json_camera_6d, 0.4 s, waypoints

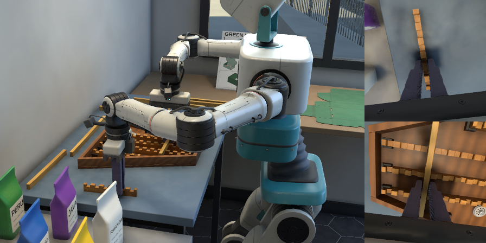R -45 58 1734, -3 92 38, -98 -11 18, 16. L -182 193 1460, -2 92 39, 16 -38 91, 14. Base. Camera 1617, 2 -92 -39
{"right": {"position": [-0.045, 0.058, 1.734], "rotation": [-0.209, 0.371, -0.905, -0.977, -0.106, 0.183], "gripper": 0.016}, "left": {"position": [-0.182, 0.193, 1.460], "rotation": [-0.986, -0.087, 0.142, 0.165, -0.381, 0.910], "gripper": 0.014}, "base": [0.000, 0.000, 0.000]}

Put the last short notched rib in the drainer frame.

{"right": {"position": [-0.045, 0.052, 1.731], "rotation": [-0.209, 0.370, -0.905, -0.977, -0.106, 0.182], "gripper": 0.025}, "left": {"position": [-0.182, 0.185, 1.457], "rotation": [-0.986, -0.087, 0.142, 0.165, -0.381, 0.910], "gripper": 0.000}, "base": [0.000, 0.000, 0.000]}
